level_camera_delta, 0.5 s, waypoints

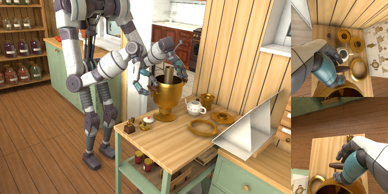R 62 479 1122, 80 56 -23, -59 64 -48, 39, tips 22 28 153, 34 89 154, 9 87 154. L 257 477 1290, 11 56 -82, -57 -64 -52, 39, tips 21 -28 153, 34 -88 155, 10 -87 154. Base. Camera 708, 2 43 90, 100 -5 0

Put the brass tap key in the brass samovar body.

R480485506500500500498t500500500i500498500m500500500 L497484520500500500499t500499500i500500500m499500500 B500500500
